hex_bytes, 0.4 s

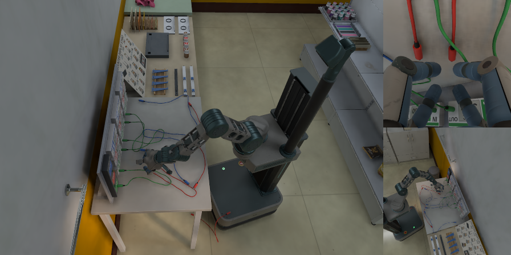R -189 1336 784, -50 80 31, -86 -42 -31, 32, tips 0 -26 158, 26 0 157, 0 26 158, -26 0 158. Base. Camera 2189, 3 79 61, 100 -4 0

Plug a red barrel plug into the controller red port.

8F5780899800800800CC3800800800800800800800800800800800800800800800
